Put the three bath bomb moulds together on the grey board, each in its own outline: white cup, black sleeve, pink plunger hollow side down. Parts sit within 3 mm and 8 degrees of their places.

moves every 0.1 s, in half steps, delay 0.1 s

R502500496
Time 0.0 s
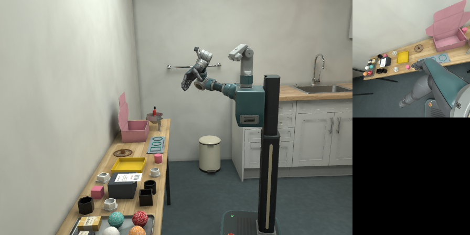C516 R523564671503557418411539524096t515488623i521606624m504606625r487607622l472604602e547577771

Rm500498500
Ri498500500m500481499r500489501l500498501
Ri496500500m500456485r500458494l502476507
Ri495500500m502445462r502437467l506446496
Rm502458456r503449447l507439468
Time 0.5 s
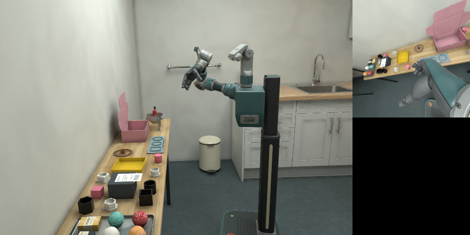C516 R523564671503557418411539524086t515488623i518605624m504573618r487578620l473590608e547577771

Ri498500500m502482469r502476456l505461455
Rr501496479l501489465
Rm500499494l500501483
Ri500499500m500500495r500501495
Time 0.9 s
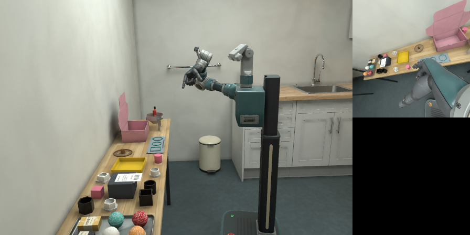C516 R523564671503557418411539524072t515488623i516605624m506544579r490539570l478539564e547577771

R503484497t500506501i500494501r500501496l501500497
R503460497t500511501i500489501
R503446497t500512501
R502448496t500506500i500493500
